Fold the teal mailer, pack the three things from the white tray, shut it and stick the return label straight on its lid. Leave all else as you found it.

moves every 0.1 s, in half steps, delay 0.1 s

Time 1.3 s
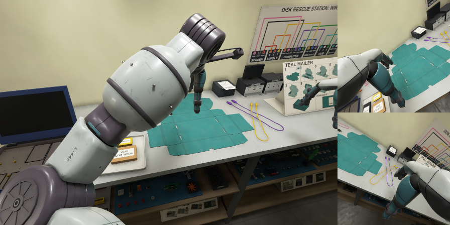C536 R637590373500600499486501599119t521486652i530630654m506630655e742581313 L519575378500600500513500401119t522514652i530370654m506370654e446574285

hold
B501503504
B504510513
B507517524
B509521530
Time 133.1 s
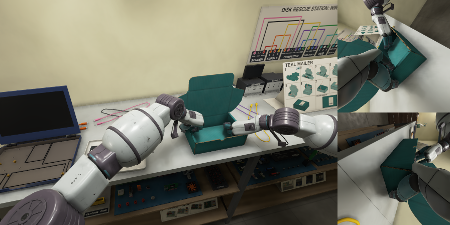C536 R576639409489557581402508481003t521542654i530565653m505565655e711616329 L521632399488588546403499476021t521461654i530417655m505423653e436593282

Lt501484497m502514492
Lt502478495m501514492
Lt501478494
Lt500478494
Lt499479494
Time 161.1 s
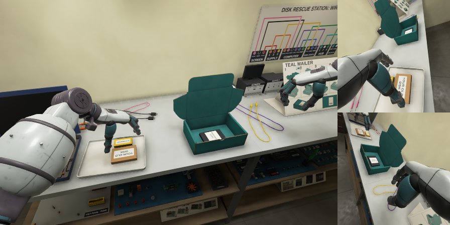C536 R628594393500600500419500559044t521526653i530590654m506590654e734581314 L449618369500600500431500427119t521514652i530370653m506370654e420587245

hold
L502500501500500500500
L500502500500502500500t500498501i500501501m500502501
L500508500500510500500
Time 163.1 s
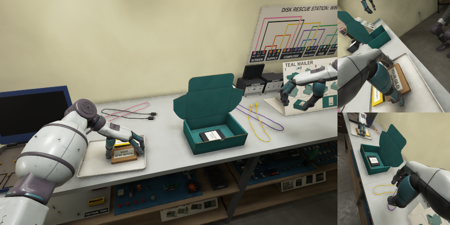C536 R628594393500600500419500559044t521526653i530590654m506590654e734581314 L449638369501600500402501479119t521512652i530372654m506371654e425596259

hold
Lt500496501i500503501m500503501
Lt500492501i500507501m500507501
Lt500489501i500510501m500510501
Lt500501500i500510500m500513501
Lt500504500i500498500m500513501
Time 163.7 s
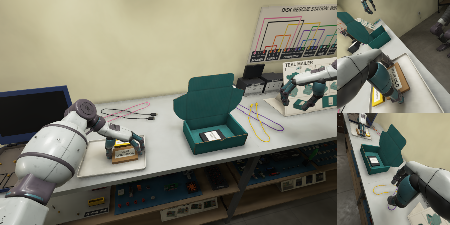C536 R629594393500600500419500559044t521526653i530590654m506590654e734581314 L449638369501600501402501479109t522505653i530379655m506374654e425596258

Lt500494501i500500501m500499500
Lt500481502i500506501m500501500
Lt500473502i500515502m500504501
Lt500476502i500516502m500508501
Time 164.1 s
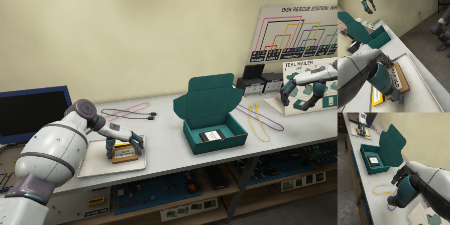C536 R628594393500600500419500559044t521526653i530590654m506590654e734581314 L449638369501600501402501479105t521504654i530379655m506379654e425596258

L500506500i500516502m500510501
Lt501478501
Lt501477501
hold
L500502500
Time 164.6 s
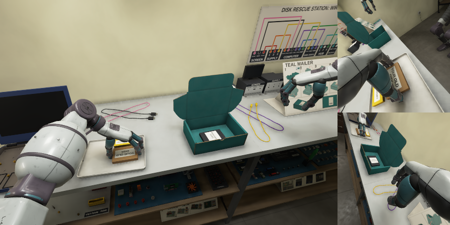C536 R629594393500600500419500559044t521526653i530590654m506590654e734581314 L449638369501600501402501479103t521503654i530380655m506379654e425596258

L500482500e498482501
L500454500e498476508
L504422501e499472510
L514408502e501472511
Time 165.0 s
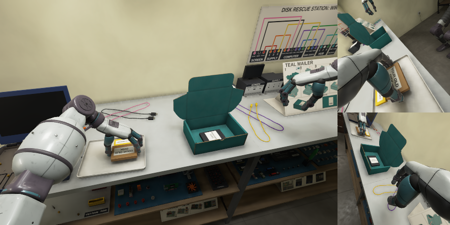C536 R628594393500600500419500559044t521526653i530590654m506590654e734581314 L448633369501600500402501479103t521503654i530380655m506380655e424593259

L541416509499498502500
L571436515499496502500
L596460522500494500500
L606476523500494500500e511496528
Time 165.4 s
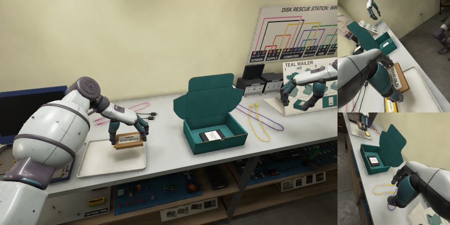C536 R628594393500600500419500559044t521526653i530590654m506590654e734581314 L459617371499600500403499477103t521503654i530380655m506380655e425589262

L612484524500494500500e514498533
L612484524501494498500e515496535
L613486525501494498500e519502538
L612488524501496498500e523500546
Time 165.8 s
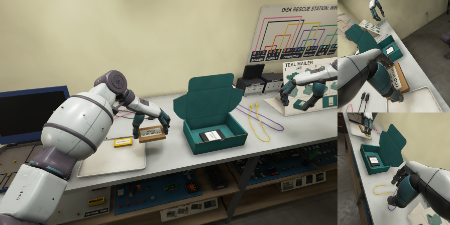C536 R628594393500600500419500559044t521526653i530590654m506590654e734581314 L482614376499600500404499473103t521503654i530380655m506380655e428588269

L611492526e526502549
L610496528501498498500e531502554
L610500528e534502557
L612500531e538502558
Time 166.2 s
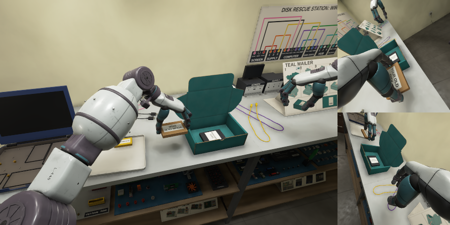C536 R628594393500600500419500559044t521526653i530590654m506590654e734581314 L504613381500600499404499471103t521503654i530380655m506380655e434588279

L610502530502502499500e543504562
L612502531e547502563
L610504528502502501500e551502564
L610504530500502500500e553500562
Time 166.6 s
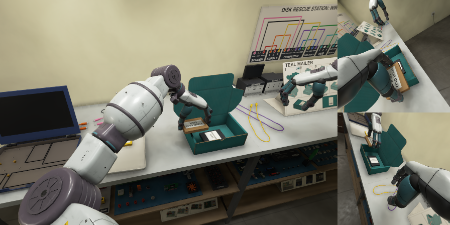C536 R628594393500600500419500559044t521526653i530590654m506590654e734581314 L527613388500600500404500472103t521503654i530380655m506380655e443588292

L606512529e555504558
L596526526501502498500e551510549
L566554518502502499500e534526528
L531578508e513538506
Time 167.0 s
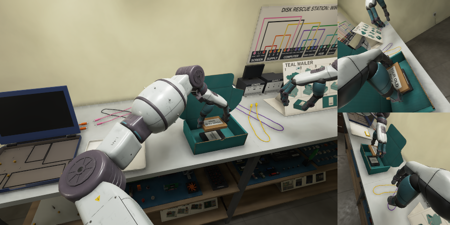C536 R629594393500600500419500559044t521526653i530590654m506590654e734581314 L548617393500600499404500473103t521503654i530380655m506380655e454589305

L508582502e502542494
L500566500e496534491
L501546498
L501530498
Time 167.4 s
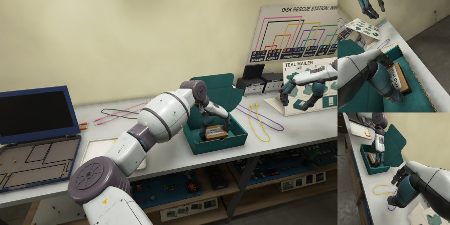C536 R628594393500600500419500559044t521526653i530590654m506590654e734581314 L551632394500600500404500473103t521503654i530380655m506380655e456596305

L500514500
hold
hold
Lt501483501i499512501m500506500
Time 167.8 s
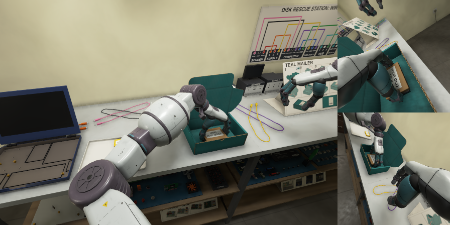C536 R628594393500600500419500559044t521526653i530590654m506590654e734581314 L551635394500600500404500473103t521503654i530380655m506380655e456598305

Lt500494501i500504501m500502500
Lt500500501i500499500m500499500
Lt500500501
Lt501500500i500499500m500499500
Lt501500500m500499500
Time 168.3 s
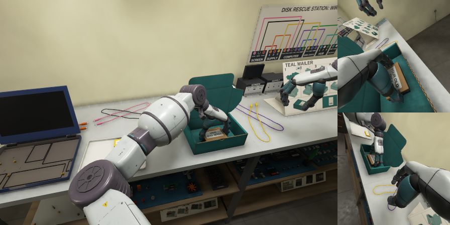C536 R628594393500600500419500559044t521526653i530590654m506590654e734581314 L551635394500600500404500473107t521506654i530379655m506378655e456598305

Lt500502500i500497500m500497500
Lt500507499i500494499m500493500
Lt500508498i500494499m500493500
Lt500505499i500496499m500495500
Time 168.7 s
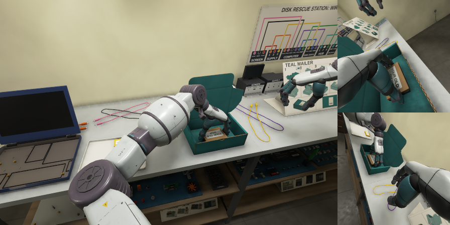C536 R628594393500600500419500559044t521526653i530590654m506590654e734581314 L551635394500600500404500473113t521509653i530375655m506375655e456598305

hold
hold
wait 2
L500494500
L500456500
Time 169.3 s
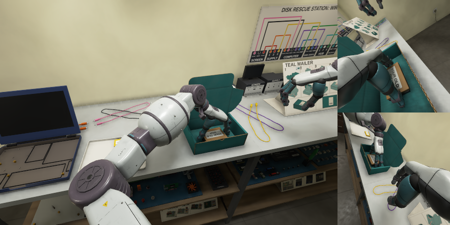C536 R628594393500600500419500559044t521526653i530590654m506590654e734581314 L551635394500600500404500473119t521513652i530371654m506370655e456598305

L498416499e500458508
L492392498e498444508
L479400494e492450500
L448428486e474468481
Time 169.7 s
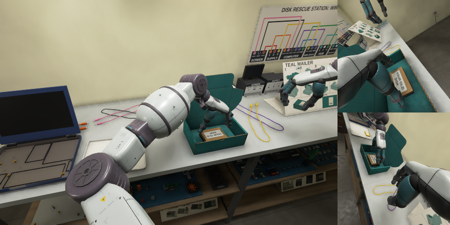C536 R628594393500600500419500559044t521526653i530590654m506590654e734581314 L550621394500600500404500473119t521513652i530371654m506370655e456591306

L417462479498498499500e457488459
L397488474e447500444
L394498471e446500440
L394504469e448502438
